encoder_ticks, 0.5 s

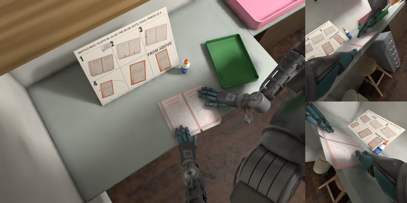R joints 14 39 -95 104 -41 -62 100, 245 -79 846, 17 4 -98, 96 24 18, 31, tips 55 104 74, 27 144 94, 4 156 98, -18 146 96. L joints -25 52 -44 106 -42 -9 64, 224 185 848, 15 -12 -98, -72 67 -19, 29, tips 55 -104 74, 27 -142 98, 4 -154 101, -18 -144 98. Torso joints 670. Base. Camera 195 457 2070, 23 -27 -94, -76 -65 0
2202,2493,969,3227,1576,1339,3187,31,55,104,74,27,144,94,4,156,98,-18,146,96,1760,2641,1548,3259,1567,1942,2777,29,55,-104,74,27,-142,98,4,-154,101,-18,-144,98,670,0,0,2048

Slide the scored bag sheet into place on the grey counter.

2140,2442,985,3212,1577,1213,3240,16,55,104,74,27,143,97,4,144,111,-18,144,100,2036,2722,1285,3225,1730,1973,2701,15,56,-104,74,27,-145,93,4,-145,110,-18,-144,99,670,0,0,2048
